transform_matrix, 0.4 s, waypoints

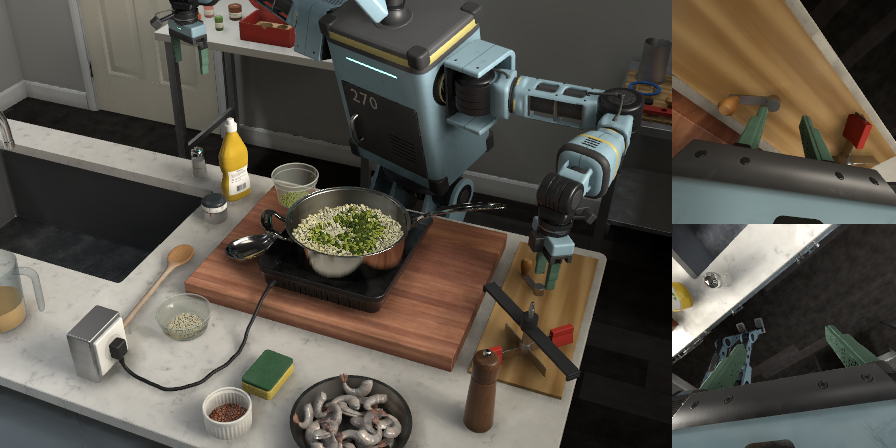R 338 -486 249, 0 0 -100, 0 -100 0, 110. L 247 622 71, 1 0 -100, 58 81 1, 46. Base. Camera 1527 1280 1152, -58 -59 -57, -71 70 0
right matrix: 1.000 -0.002 0.002 0.338 -0.002 -1.000 0.000 -0.486 0.002 0.000 -1.000 0.249; gripper: 0.110
left matrix: -0.814 0.581 0.014 0.247 0.581 0.814 0.002 0.622 -0.010 0.010 -1.000 0.071; gripper: 0.046
base: 0.000 0.000 0.000

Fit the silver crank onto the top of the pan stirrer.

right matrix: 1.000 -0.001 0.001 0.339 -0.001 -1.000 0.001 -0.486 0.001 -0.001 -1.000 0.249
left matrix: -0.800 0.600 0.014 0.236 0.600 0.800 -0.006 0.610 -0.015 0.003 -1.000 0.071
